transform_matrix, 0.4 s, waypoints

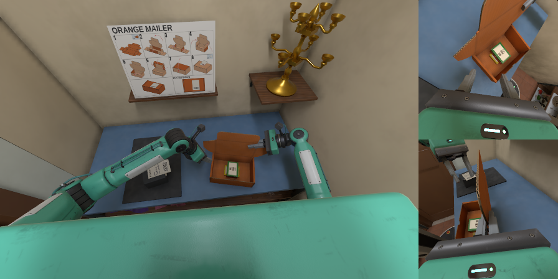R 514 -242 1054, 18 87 -47, 98 -20 1, 4. L 475 -19 1054, 13 -49 -86, -88 -45 13, 58. Base. Head -5 56. Camera 126 -7 1702, 56 -5 -83, -8 -100 0
right matrix: 0.084 0.980 0.181 0.514 0.458 -0.200 0.866 -0.242 0.885 0.010 -0.465 1.054; gripper: 0.004
left matrix: 0.454 -0.881 0.130 0.475 -0.741 -0.455 -0.494 -0.019 0.495 0.128 -0.860 1.054; gripper: 0.058
base: 0.000 0.000 0.000
head: -0.083 0.971

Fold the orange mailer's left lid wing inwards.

right matrix: 0.084 0.980 0.182 0.513 0.459 -0.200 0.866 -0.242 0.884 0.010 -0.466 1.054; gripper: 0.000
left matrix: 0.076 -0.997 -0.027 0.557 -0.752 -0.039 -0.658 -0.013 0.655 0.070 -0.753 1.079
